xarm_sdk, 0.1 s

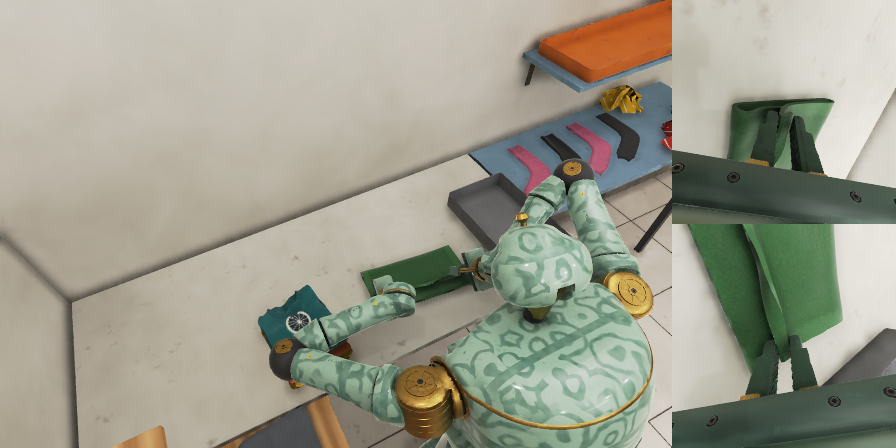R 437 -131 837, 55 -6 -83, 83 -9 55, 14. L 478 134 838, 59 -7 -81, 80 -8 59, 15. Base. Camera -97 463 1914, 62 -24 -75, -42 -90 -6
right.set_servo_cartesian([437.2, -131.3, 837.0, 146.4, 0.2, 83.8])
right.set_gripper_position(110)
left.set_servo_cartesian([478.3, 133.7, 838.1, 143.9, 0.2, 83.9])
left.set_gripper_position(118)
base.move(0.0, 0.0, 0.0)

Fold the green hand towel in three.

right.set_servo_cartesian([435.7, -131.4, 837.6, 147.4, 0.1, 83.8])
right.set_gripper_position(242)
left.set_servo_cartesian([477.3, 134.1, 839.9, 145.0, 0.4, 83.9])
left.set_gripper_position(284)
